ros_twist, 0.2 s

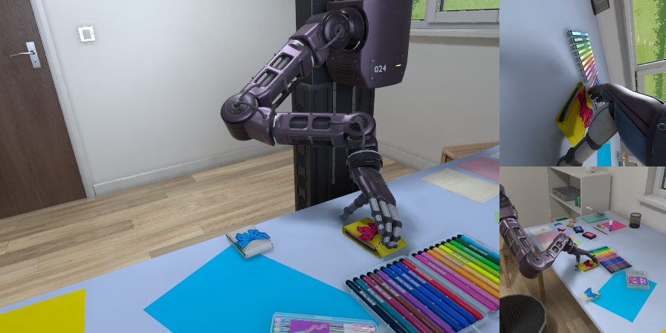R 422 -332 14, 7 -49 -87, 100 5 5, 81, tips 13 -22 97, 18 100 97, 3 101 99, -11 101 96, -23 97 79. Camera 858 -744 408, -84 36 -40, 43 90 -8

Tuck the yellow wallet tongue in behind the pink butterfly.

twist: {linear: {x: 0.003, y: -0.001, z: 0.034}, angular: {x: 0.00, y: 0.00, z: 0.00}}
gripper: {position: 0.081}
thumb: {thumb_x: 0.000, thumb_y: 0.000, thumb_z: 0.000}
index: {index_x: 0.000, index_y: 0.000, index_z: 0.000}
middle: {middle_x: 0.000, middle_y: 0.000, middle_z: 0.000}
ring: {ring_x: 0.000, ring_y: 0.000, ring_z: 0.000}
little: {little_x: 0.000, little_y: 0.000, little_z: 0.000}
